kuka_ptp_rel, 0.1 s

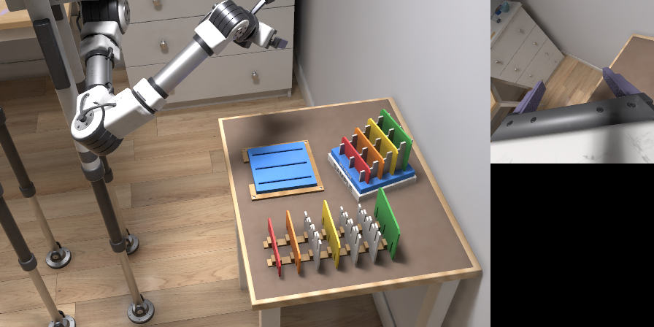R joints 105 76 -64 123 -58 74 -16, 600 -159 1089, 49 62 -61, 65 -73 -22, 110. Torso joints 636. Base. Camera 273 -1325 1881, 16 68 -72, 97 -26 -3

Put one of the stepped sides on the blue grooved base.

PTP_REL {A1 0.04, A2 0.09, A3 -0.02, A4 0.03, A5 0.07, A6 -0.07, A7 -0.01}
SET_torso({t1 -11.1})
